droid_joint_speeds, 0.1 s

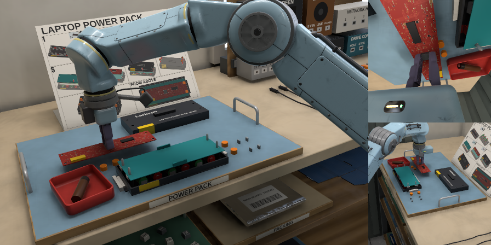R joints -31 47 14 58 -37 91 -73, 571 390 62, -1 0 -100, -100 1 1, 15. Torso joints 399. Base. Camera -128 553 416, 82 -40 -42, -47 -88 -6

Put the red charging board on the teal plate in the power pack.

[0.15, -0.54, 0.07, 0.86, 0.20, -0.39, 0.18, 1.00, 0.000, 0.000, 0.000, 0.00]
